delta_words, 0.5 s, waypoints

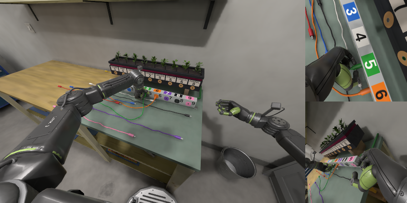R 339 395 381, -96 21 16, 17 1 99, 8, tips 17 30 106, 18 64 107, 6 44 74, -10 40 66, -22 39 60. L -45 473 575, 63 75 22, 77 -57 -28, 8, tips 14 -31 106, 18 -64 109, 7 -45 63, -10 -43 56, -22 -42 51. Base. Camera 505, 0 68 74, 100 0 0

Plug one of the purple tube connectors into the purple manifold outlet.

R left 1 tipaway 0 open 1t500499500i500500500m500500500r500501500l500500500 L left 33 up 31 near 27 tipaway 0 open 1t503501500i500500499m500501511r500504508l501502507
